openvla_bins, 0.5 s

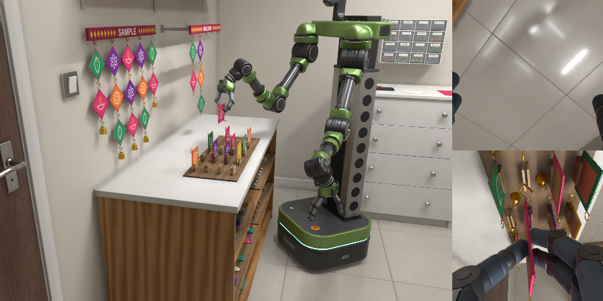R -14 -209 1953, -13 97 -19, 97 9 -22, 0, tips 0 -6 145, 12 9 146, -12 7 147. L 423 270 1668, -1 95 33, 93 -11 35, 126, tips 0 75 145, 12 -74 147, -12 -74 147. Base. Camera 1423, 1 -95 -32

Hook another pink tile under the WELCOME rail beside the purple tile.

129 56 190 98 125 135 0 128 128 128 128 128 128 128 128 128 128 128 128 128 128 128 255 128 128 128 128 128 128 128 128 128 128 128 128
